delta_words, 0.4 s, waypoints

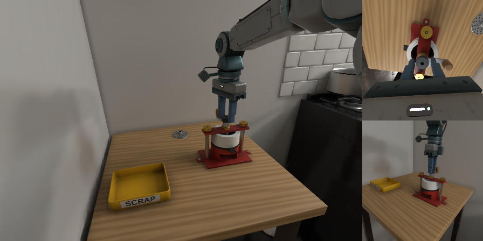R 142 248 577, 0 100 0, -44 1 90, 39. Camera 407, -1 41 91, 100 4 0

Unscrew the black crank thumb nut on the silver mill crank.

R up 1 near 1 cw 55
